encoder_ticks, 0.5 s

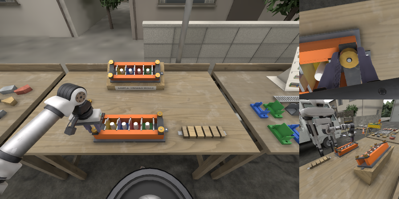R joints -103 90 82 125 86 97 153, 538 256 86, 0 1 -100, -8 100 1, 27. Torso joints 599. Base. Head 0 45. Camera 251 0 573, 71 0 -71, 0 -100 0
879,3072,2978,3469,3021,3152,3786,27,599,0,0,2048,2048,2561

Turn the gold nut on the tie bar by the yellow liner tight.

881,3069,2975,3465,3017,3156,3907,39,599,0,0,2048,2048,2561
